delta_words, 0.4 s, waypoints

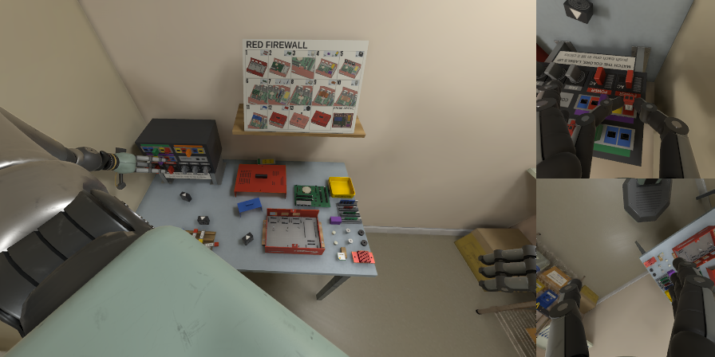R 411 327 45, 0 100 0, -83 0 56, 126, tips 0 -75 145, 23 74 147, 0 74 147, -23 74 147. L -515 594 573, 17 76 63, -99 10 14, 11, tips 0 20 145, 23 -90 138, 0 -9 147, -23 -90 138. Base. Camera 1656, 0 76 64, 100 0 0

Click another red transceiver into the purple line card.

R right 0 L right 1 away 8 tipnear 1 tipleft 1 close 11t500497499i500500500m500506498r500500500 B500500500
